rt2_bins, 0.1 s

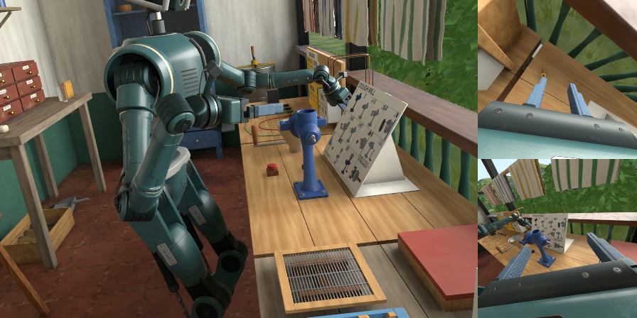R 379 -324 357, 60 79 -14, 80 -60 1, 110. L 566 550 109, 53 22 -82, 56 -82 14, 42. Base. Camera 584 -1229 560, -26 91 -33, 96 24 -11

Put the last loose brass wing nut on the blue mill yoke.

0 128 128 128 128 128 128 0 128 134 120 130 134 138 157 128 128 128
